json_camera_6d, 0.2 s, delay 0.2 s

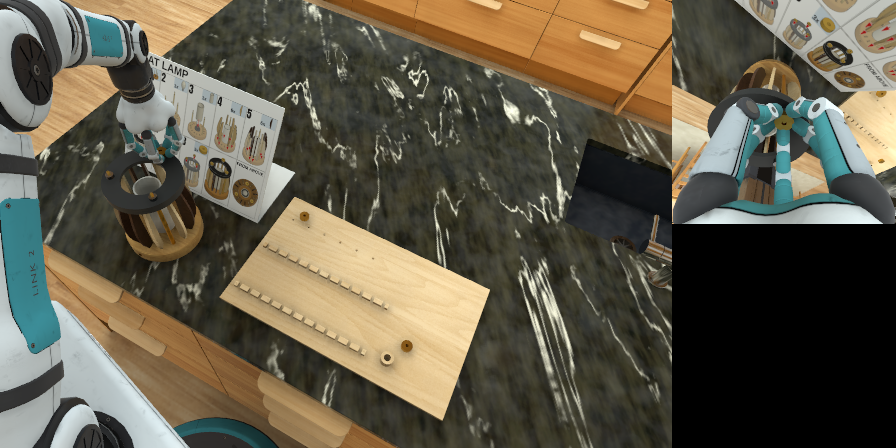R -372 -156 944, -6 56 82, 71 61 -36, 19, tips 0 -16 146, 17 -5 146, 10 14 146, -12 14 146, -17 -7 147. Base. Camera 954, 7 -55 -83
{"arm": {"position": [-0.372, -0.156, 0.944], "rotation": [0.702, -0.563, 0.436, 0.709, 0.606, -0.360], "gripper": 0.019, "thumb": [0.000, -0.016, 0.146], "index": [0.017, -0.005, 0.146], "middle": [0.010, 0.014, 0.146], "ring": [-0.012, 0.014, 0.146], "little": [-0.017, -0.007, 0.147]}, "base": [0.000, 0.000, 0.000]}

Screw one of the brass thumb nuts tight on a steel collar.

{"arm": {"position": [-0.370, -0.156, 0.944], "rotation": [0.950, -0.218, 0.225, 0.306, 0.798, -0.519], "gripper": 0.022, "thumb": [0.000, -0.017, 0.146], "index": [0.018, -0.006, 0.146], "middle": [0.011, 0.016, 0.146], "ring": [-0.013, 0.015, 0.146], "little": [-0.018, -0.007, 0.147]}, "base": [0.000, 0.000, 0.000]}
